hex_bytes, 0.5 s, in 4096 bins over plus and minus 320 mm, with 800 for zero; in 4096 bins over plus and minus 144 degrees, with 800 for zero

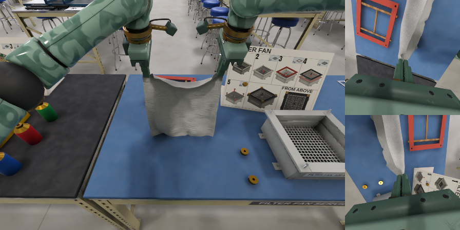R 156 256 443, -1 97 25, -2 -25 97, 2. L -86 262 443, 0 98 22, 1 22 -98, 1. Base. Head 0 46. Camera 551, 0 72 69, 100 0 0

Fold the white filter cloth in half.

7FE8267CE8127F780CFFA7E27E77C580280080CFFF800800800800800
